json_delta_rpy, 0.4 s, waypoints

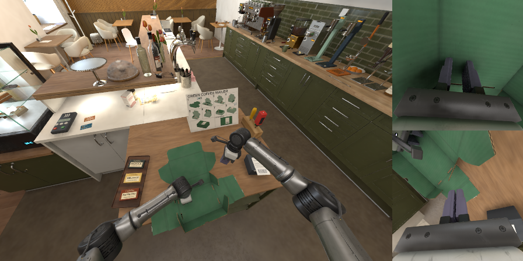R 562 -178 1095, -14 29 -95, 91 -34 -24, 2. L 449 35 916, 2 -5 -100, -97 -24 0, 22. Base. Head -4 49. Camera 238 -6 1716, 66 -5 -75, -7 -100 0

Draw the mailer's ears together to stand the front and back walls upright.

{"right": {"position": {"x": -33.8, "y": -11.0, "z": -22.8}, "rotation": {"roll": -3.2, "pitch": -3.4, "yaw": -16.4}, "grip": 0.00}, "left": {"position": {"x": -2.5, "y": -0.5, "z": -6.7}, "rotation": {"roll": -0.3, "pitch": 0.0, "yaw": -0.4}}, "base": {"forward": 0.1, "left": -0.2, "turn_left": 0.0}}
